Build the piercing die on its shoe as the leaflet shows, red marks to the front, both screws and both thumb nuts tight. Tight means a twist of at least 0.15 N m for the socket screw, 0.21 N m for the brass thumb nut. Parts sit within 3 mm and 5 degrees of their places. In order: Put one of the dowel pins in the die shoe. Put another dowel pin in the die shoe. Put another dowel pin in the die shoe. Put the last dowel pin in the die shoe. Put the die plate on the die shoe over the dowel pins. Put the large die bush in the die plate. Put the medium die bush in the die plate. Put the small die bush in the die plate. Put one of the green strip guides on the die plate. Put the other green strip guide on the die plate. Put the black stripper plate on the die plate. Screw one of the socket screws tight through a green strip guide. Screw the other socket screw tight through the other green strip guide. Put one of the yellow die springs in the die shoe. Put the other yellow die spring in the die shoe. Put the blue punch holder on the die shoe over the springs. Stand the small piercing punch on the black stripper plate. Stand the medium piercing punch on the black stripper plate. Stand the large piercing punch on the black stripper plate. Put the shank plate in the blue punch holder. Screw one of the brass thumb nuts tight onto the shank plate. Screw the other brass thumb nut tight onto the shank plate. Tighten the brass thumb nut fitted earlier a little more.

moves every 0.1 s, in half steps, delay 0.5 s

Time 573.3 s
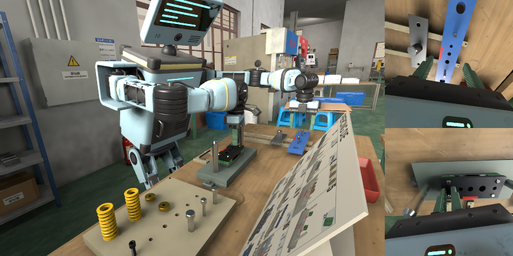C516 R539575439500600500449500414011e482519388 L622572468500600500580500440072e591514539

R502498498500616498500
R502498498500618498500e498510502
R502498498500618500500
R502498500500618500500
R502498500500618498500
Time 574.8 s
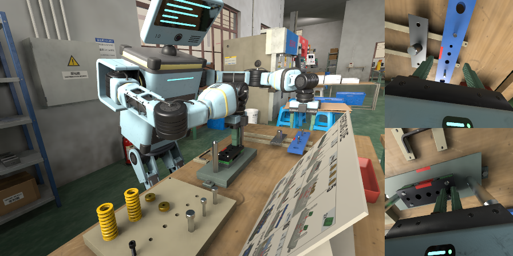C516 R539576439499600501569500572011e481532391 L622572468500600500580500440072e591514539

R502498500500572498500
R502498500500526500500
hold
hold
R500500500
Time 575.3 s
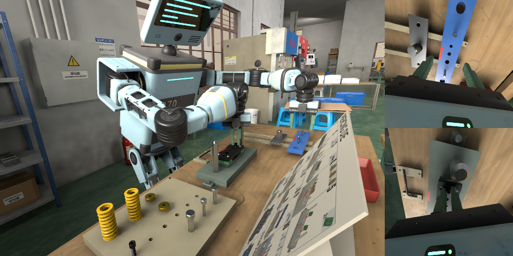C516 R539576439499600501595501469011e480538393 L623572468500600500580500440072e591514539

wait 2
R500500500500500500500
R502500500500486500514e501484492
R502498500500442500508e503454478
R502498500500402500500e504438474
R500498500500386500500
R498500500500384500500e501472490
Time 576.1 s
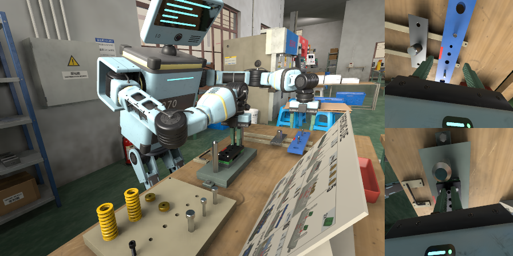C516 R539576439500600501586501450011e480540394 L623572468500600500580500440072e591514539

R498502500500386500500
R500500498502386500500
R500498500500384502500
R500500500500386500500e503478496
R500500500500386500500
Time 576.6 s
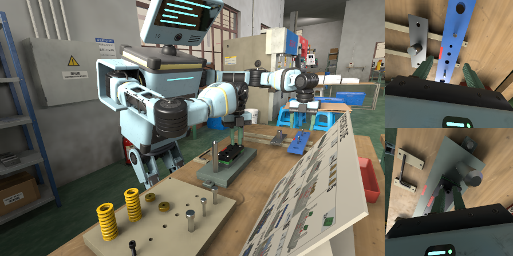C516 R540575439500600501598500521019e481530390 L623572468500600500580500440072e591514539

R500500500500384500500
R500500500500384502500
R500498500500386500500
R500498500500386500500e500482498
R500500500500384500500
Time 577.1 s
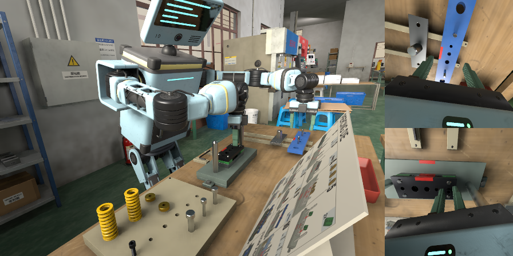C516 R540576439500600501526499597019e481525389 L623572468500600500580500440072e591514539

R500500500500384500500
R500502500500386500500
R500500500500386500500e502484498
R500500500500384500500
R500498500500384500500
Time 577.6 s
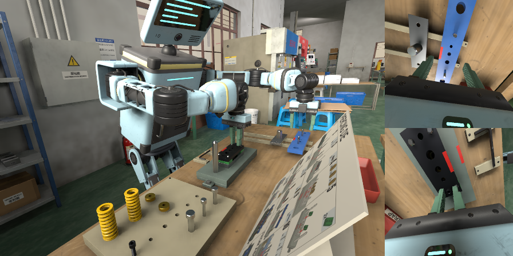C516 R540575439500600501426499567019e481521388 L623572468500600500580500440072e591514539

R500500500500386500500
R500500500500386500500e502488498
R500500500500384500500
R500500500500384500500
R500500500500386500500
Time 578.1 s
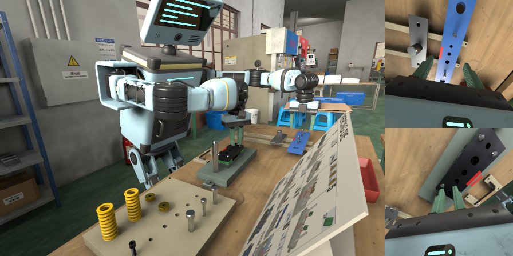C516 R540575439500600501407500464019e482518388 L622572468500600500580500440072e591514539

R500500500500386500500e500488500
R500500500500398500500
R500500500500442500500
hold
hold
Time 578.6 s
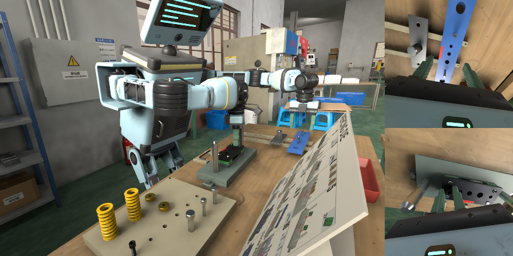C516 R540575439500600501490501400019e482516388 L623572468500600500580500440072e591514539

R500498500500550500481
R500500500500598500500
R500500500500614500500e500504500
R500500500500616500500
R500500500500616500500
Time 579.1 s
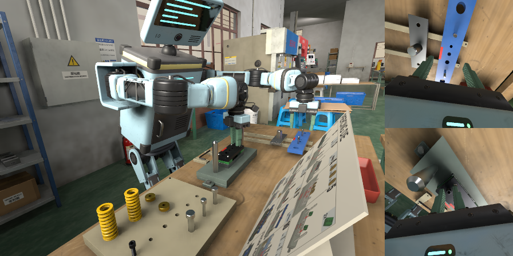C516 R540576439500600501547501412019e482515388 L623572468500600501580500440072e591514539

R500500500500616498500
R500500500500616498500e500506500
R500500500500614500500
R500500500500614500500
R500500500500616500500
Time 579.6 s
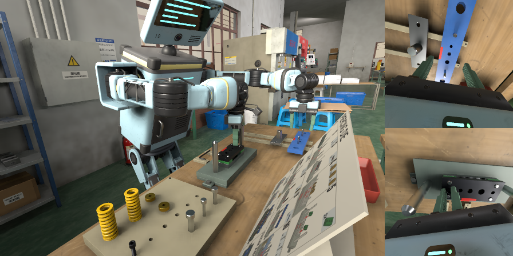C516 R540575439500600501458501409012e482516388 L623572468500600500580500440072e591514539

R502500500500616500500e500506502
R502500500500616500500
R502500500500616498500
R502500500500616498500
R502500500500614500500e500510502
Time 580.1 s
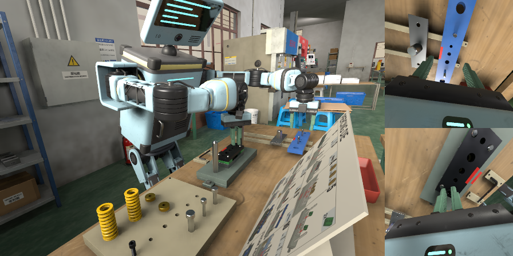C516 R539575439500600500400500496011e482519388 L623572468500600500580500440072e591514539

R502500500500614500500
R502500500500616498500
R502500500500616498500
R502498500500616498500e498510502
R502498500500616500500
